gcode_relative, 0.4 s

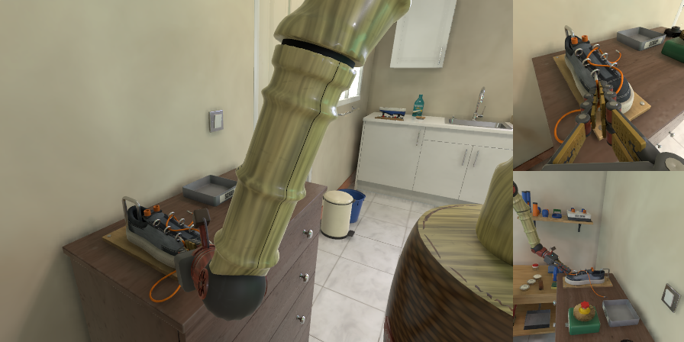R 595 -80 75, 57 -71 -41, -77 -64 2, 3. Base. Camera 354 389 440, 18 -92 -33, -98 -20 1

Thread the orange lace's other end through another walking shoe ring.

G91 G1 X11.0 Y1.0 Z2.4 A2.9 B1.5 C-5.8 S0.3
